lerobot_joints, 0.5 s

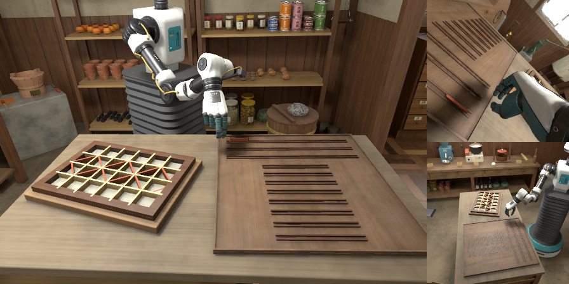R joints 50 9 77 -17 -94 36, 624 -368 74, 1 1 -100, 69 -72 0, 13, tips 15 32 124, 21 60 125, 4 59 125, -9 38 59, -21 38 54. Torso joints 305. Base. Camera 1137 -1057 531, -54 68 -50, 79 61 -3
{"j1.pos": 50.0, "j2.pos": 8.7, "j3.pos": 77.0, "j4.pos": -17.2, "j5.pos": -94.1, "j6.pos": 36.0, "grip.pos": 14, "thumb_x.pos": 15.0, "thumb_y.pos": 31.6, "thumb_z.pos": 124.0, "index_x.pos": 20.6, "index_y.pos": 59.9, "index_z.pos": 125.2, "middle_x.pos": 4.1, "middle_y.pos": 59.5, "middle_z.pos": 124.8, "ring_x.pos": -9.4, "ring_y.pos": 38.0, "ring_z.pos": 58.7, "little_x.pos": -20.9, "little_y.pos": 37.8, "little_z.pos": 54.5, "t1.pos": 304.6, "forward.pos": 0.0, "left.pos": 0.0, "turn_left.pos": 0.0}

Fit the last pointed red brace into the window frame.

{"j1.pos": 54.9, "j2.pos": -2.7, "j3.pos": 66.7, "j4.pos": -31.6, "j5.pos": -94.1, "j6.pos": 47.1, "grip.pos": 14, "thumb_x.pos": 14.9, "thumb_y.pos": 31.8, "thumb_z.pos": 124.0, "index_x.pos": 20.6, "index_y.pos": 59.6, "index_z.pos": 125.2, "middle_x.pos": 4.1, "middle_y.pos": 59.6, "middle_z.pos": 124.8, "ring_x.pos": -9.5, "ring_y.pos": 38.0, "ring_z.pos": 58.7, "little_x.pos": -20.3, "little_y.pos": 38.1, "little_z.pos": 54.7, "t1.pos": 304.5, "forward.pos": 0.1, "left.pos": 0.0, "turn_left.pos": 0.0}
